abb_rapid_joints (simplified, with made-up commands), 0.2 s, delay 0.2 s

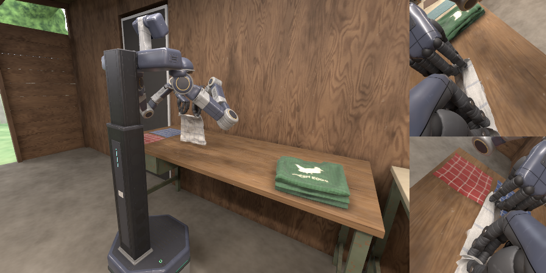R joints 42 55 -59 110 88 -99 -28, 358 -81 1045, -11 0 -99, 0 100 0, 0, tips 16 41 123, 21 56 125, 4 56 125, -13 52 122, -28 54 109. L joints 33 49 -50 109 82 -105 -27, 359 63 1044, -11 0 -99, 1 100 0, 0, tips 13 -35 125, 21 -48 125, 4 -48 126, -13 -47 122, -28 -49 110. Torso joints 625. Base. Camera -634 -905 1243, 77 58 -26, 61 -79 2
T_ROB_R: MoveAbsJ [41.6,54.9,-59.0,109.8,88.2,-98.8,-28.4], v10, fine, tool0;
T_ROB_R: g_MoveTo 0.5;
T_ROB_R: Set_thumb [15.5,40.7,122.6];
T_ROB_R: Set_index [21.2,56.0,124.7];
T_ROB_R: Set_middle [3.7,56.3,124.5];
T_ROB_R: Set_ring [-12.6,51.7,121.8];
T_ROB_R: Set_little [-27.9,54.0,108.7];
T_ROB_L: MoveAbsJ [32.6,49.3,-50.4,108.7,81.8,-104.9,-27.5], v10, fine, tool0;
T_ROB_L: g_MoveTo 0.0;
T_ROB_L: Set_thumb [13.4,-34.9,125.5];
T_ROB_L: Set_index [21.1,-47.6,124.7];
T_ROB_L: Set_middle [3.9,-47.8,125.7];
T_ROB_L: Set_ring [-12.8,-47.0,122.0];
T_ROB_L: Set_little [-27.7,-49.2,109.5];
Set_torso [625.3];
Set_base [0.0,0.0,0.0];

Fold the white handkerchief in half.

T_ROB_R: MoveAbsJ [42.7,52.4,-61.2,108.8,84.5,-96.9,-32.6], v80, fine, tool0;
T_ROB_R: Set_thumb [15.7,46.3,120.7];
T_ROB_R: Set_index [20.9,52.0,123.4];
T_ROB_R: Set_middle [3.9,54.8,123.7];
T_ROB_R: Set_ring [-12.6,51.6,121.8];
T_ROB_L: MoveAbsJ [36.0,48.8,-55.8,108.1,79.6,-100.3,-31.7], v150, fine, tool0;
T_ROB_L: Set_thumb [16.0,-52.3,119.8];
T_ROB_L: Set_index [20.2,-41.4,122.0];
T_ROB_L: Set_middle [4.4,-43.4,123.4];
T_ROB_L: Set_ring [-12.7,-47.7,121.9];
Set_base [-0.1,0.0,0.0];
